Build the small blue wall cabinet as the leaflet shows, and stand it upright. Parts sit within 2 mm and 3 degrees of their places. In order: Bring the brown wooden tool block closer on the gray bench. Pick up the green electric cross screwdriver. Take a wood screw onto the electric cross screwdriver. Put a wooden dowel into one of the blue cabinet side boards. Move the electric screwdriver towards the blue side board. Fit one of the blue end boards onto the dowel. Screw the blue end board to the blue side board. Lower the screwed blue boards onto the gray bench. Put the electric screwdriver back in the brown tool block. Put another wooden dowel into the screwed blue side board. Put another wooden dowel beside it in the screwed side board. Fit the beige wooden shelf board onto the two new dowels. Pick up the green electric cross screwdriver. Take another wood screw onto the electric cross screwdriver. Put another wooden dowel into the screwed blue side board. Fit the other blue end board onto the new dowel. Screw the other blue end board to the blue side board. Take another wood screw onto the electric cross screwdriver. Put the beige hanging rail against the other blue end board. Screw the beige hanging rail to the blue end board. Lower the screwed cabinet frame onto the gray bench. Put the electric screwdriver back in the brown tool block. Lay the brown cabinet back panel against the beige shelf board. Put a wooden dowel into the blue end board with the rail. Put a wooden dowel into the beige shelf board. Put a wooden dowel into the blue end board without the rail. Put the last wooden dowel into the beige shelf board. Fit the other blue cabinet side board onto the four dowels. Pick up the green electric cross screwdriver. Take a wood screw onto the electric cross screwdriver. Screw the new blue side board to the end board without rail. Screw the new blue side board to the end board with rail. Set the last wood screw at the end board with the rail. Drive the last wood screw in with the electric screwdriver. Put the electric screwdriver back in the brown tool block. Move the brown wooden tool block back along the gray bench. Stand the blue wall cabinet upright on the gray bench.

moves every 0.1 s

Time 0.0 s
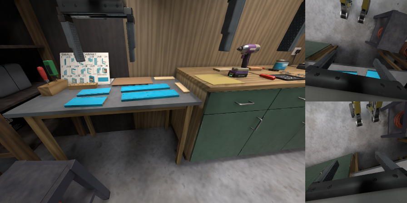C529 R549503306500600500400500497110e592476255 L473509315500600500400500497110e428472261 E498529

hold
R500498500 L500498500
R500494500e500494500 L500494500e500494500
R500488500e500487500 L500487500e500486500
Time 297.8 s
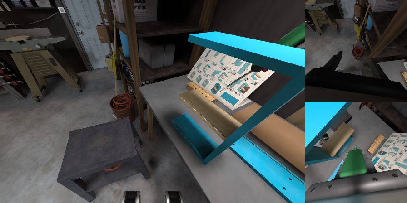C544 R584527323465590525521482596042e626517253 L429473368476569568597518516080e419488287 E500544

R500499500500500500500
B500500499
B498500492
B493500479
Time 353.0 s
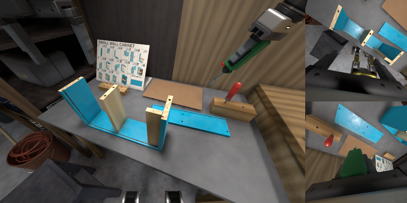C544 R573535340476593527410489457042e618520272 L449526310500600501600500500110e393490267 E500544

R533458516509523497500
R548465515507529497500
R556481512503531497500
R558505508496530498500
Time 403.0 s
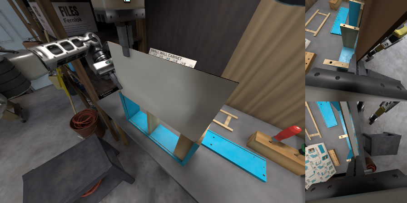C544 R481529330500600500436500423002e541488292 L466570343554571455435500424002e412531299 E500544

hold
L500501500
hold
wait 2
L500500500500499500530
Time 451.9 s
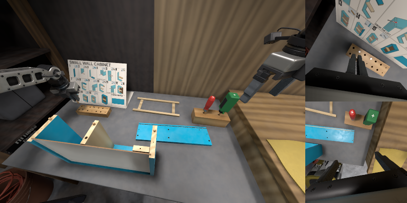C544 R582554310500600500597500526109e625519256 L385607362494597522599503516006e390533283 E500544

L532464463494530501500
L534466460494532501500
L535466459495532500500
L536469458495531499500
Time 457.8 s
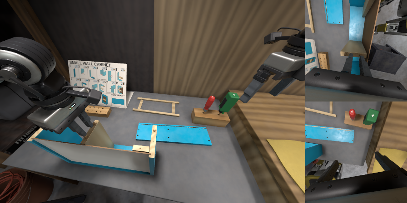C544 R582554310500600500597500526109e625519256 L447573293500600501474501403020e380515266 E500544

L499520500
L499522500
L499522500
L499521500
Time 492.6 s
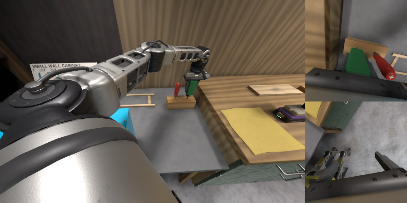C544 R614555219501600499582499443110e602524152 L559600379500600500400500497042e498535341 E550544

hold
hold
L500492500
L500484500
L500473500
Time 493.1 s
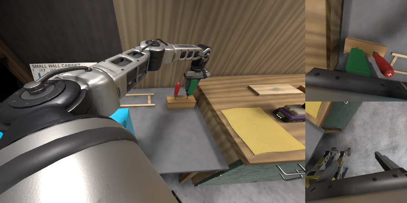C544 R614555219500600499582499443110e602524152 L558597379500600500400500497042e498533341 E550544

L500466500
L500461500
L500462497
L499463489
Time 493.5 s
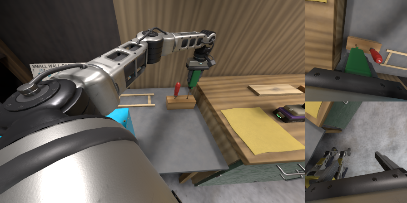C544 R614555219501600499582499443110e602524152 L559582379500600500400500497042e496526342 E550544

L496465479
L491473467
L486482457
L479490452e464489508
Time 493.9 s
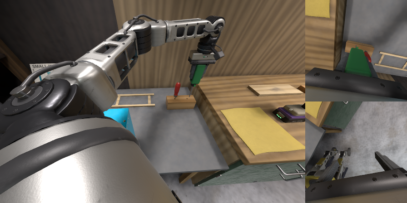C544 R614555219500600499582499443110e602524152 L555571366500600501400500497042e486520345 E550544

L476494454
L478497463
L483499474
L490500487
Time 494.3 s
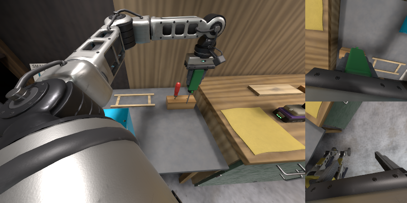C544 R614554219500600499582499443110e602524152 L546569350500600501400500497042e474518347 E550544

L497500496
hold
hold
hold
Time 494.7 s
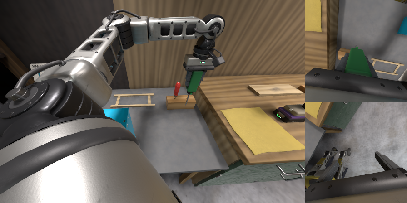C544 R614554219501600499582499443110e602524152 L546569349500600500400500497042e473518347 E550544

hold
B500500503
B500500513
B500500526
L498499501 B500500540
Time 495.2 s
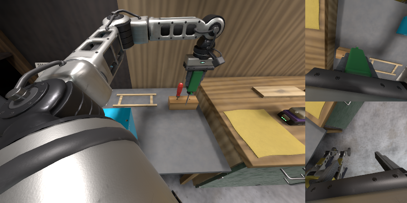C544 R614555219500600500582499443110e602524152 L546569349500600500400500497042e473518347 E550544

R500500501 B500500552
R500500501 L499499500500499500500 B500500561
B500500568
L499499500 B500500574
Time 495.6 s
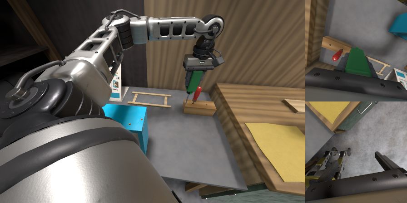C544 R614555219500600499582499443110e602524152 L545570350500600500400500496042e473518347 E550544

R499500501 B500500576
B500500575
R500500500 B500500572
B500500566
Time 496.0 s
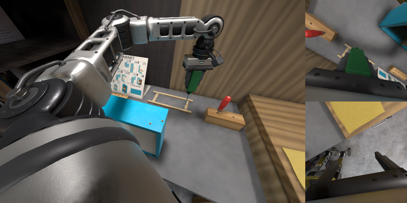C544 R614555219500600499582499443110e604524155 L545570350500600500400500496042e469518346 E550544

B500500558
R500500499 B500500547
L501498499 B500500535
R500500498 B500500522
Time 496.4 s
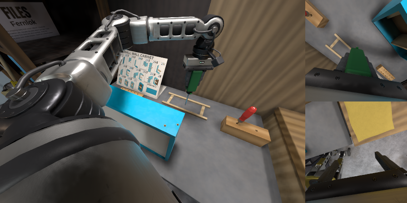C544 R614555219500600499582499443110e603524153 L545570350500600500400500496042e472518347 E550544

hold
L502499499
R500500499
hold
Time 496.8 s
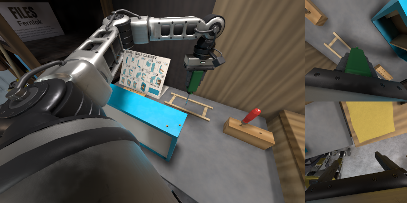C544 R614555219500600499582499443110e602524152 L546569349500600500400500497042e473518347 E550544

hold
L498499501
L490501506
L479503514500499500500
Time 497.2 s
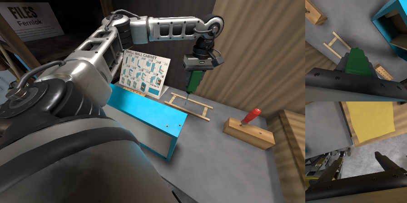C544 R614555219501600499582499443110e602524152 L545569350500600500400500497042e472518347 E550544

L465505524500498500500
L455507531501497500500
L450508533
L450508534500498501500
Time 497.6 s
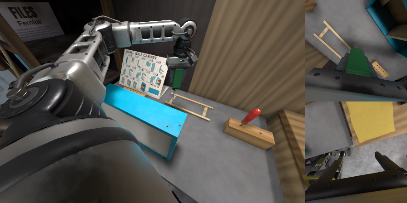C544 R614555219500600500582499443110e602524152 L529572361500600501400500493042e456522347 E550544

L450508534500498501500
L450508534501498500500
L450508534501498500500
L450508534501498500500
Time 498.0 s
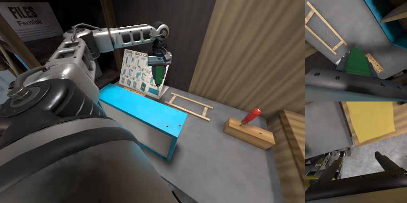C544 R614555219500600500582499443110e602524152 L508576375500600502400500491042e440526344 E550544

L450508534501498501500
L450508534501497501500
L451508534
L450508534501498500500
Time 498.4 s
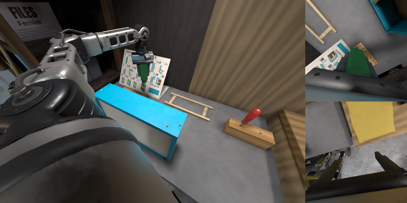C544 R614555219500600500582499443110e602524152 L486580390499600502401500487042e432529340 E550544

L450508534501498500500
L450508535501498500500
L450508535501497501500e504498502
Re499497499 L453508533501497501500e510497505
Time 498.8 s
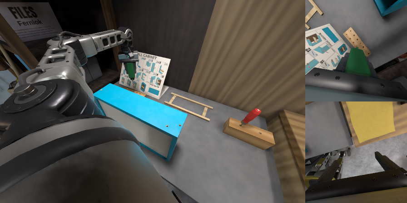C544 R614555219501600499582499443110e602524152 L461585406499600503401500484042e431530339 E550544

L462506526e514498506
L474503519501499500500
L487500510
hold
